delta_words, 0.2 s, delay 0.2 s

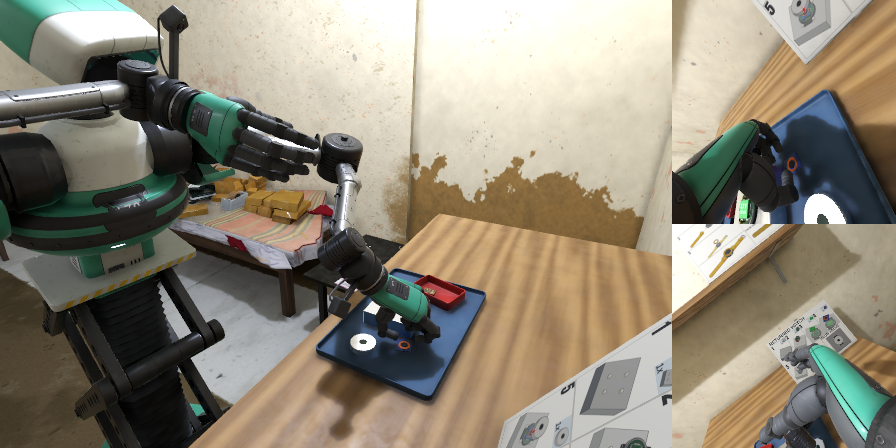R -57 103 540, 87 35 34, 34 6 -94, 96, tips 15 -12 123, 21 106 124, 4 106 125, -13 107 122, -28 104 102. L 116 489 596, 10 97 23, -96 3 28, 16, tips 17 -25 107, 17 -69 108, 6 -44 74, -10 -40 66, -21 -39 60. Base. Camera 502, -1 39 92, 100 3 0

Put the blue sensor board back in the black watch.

R right 0 L left 1 down 3 tipleft 1 open 2t500502500i500499500r500500500l500500500 B500500500
